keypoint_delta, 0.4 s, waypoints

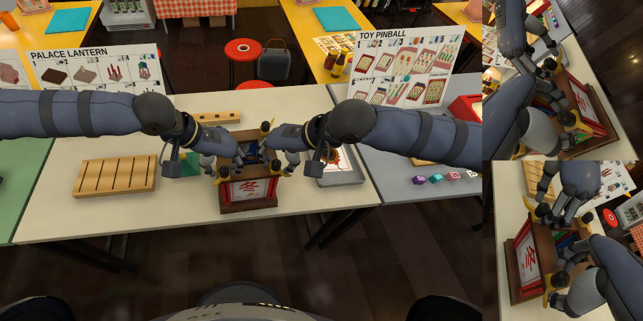R 87 477 308, 1 100 0, -85 1 52, 37, tips 15 21 124, 24 73 125, 6 73 125, -10 40 61, -22 39 56. L -43 477 292, 0 100 0, -98 0 -21, 36, tips 15 -21 124, 24 -73 125, 6 -73 125, -10 -40 62, -22 -39 56. Base. Head 0 56. Camera 694, 0 83 56, 100 0 0

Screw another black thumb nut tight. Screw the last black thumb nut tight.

R501499501509501533484500464t500499500i500500500m500501500r500500504l500500504 L500499500515501466486501533t500500500i500500500m500500500r500500502l501500504 B500500500
